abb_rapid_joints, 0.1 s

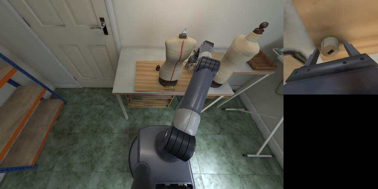R joints 27 76 22 7 72 -34, 712 -299 34, 22 3 -98, -10 99 0, 83. Torso joints 453. Base. Camera 11 152 664, 53 0 -85, 0 -100 0
MoveAbsJ [26.8,75.7,21.7,7.3,72.1,-34.4], vmax, fine, tool0;
g_MoveTo 83.5;
Set_torso [452.5];
Set_base [0.0,0.0,0.0];

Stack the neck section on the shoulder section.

MoveAbsJ [26.8,75.7,21.7,7.2,72.1,-33.9], vmax, fine, tool0;
g_MoveTo 43.5;
Set_base [0.0,0.2,0.0];
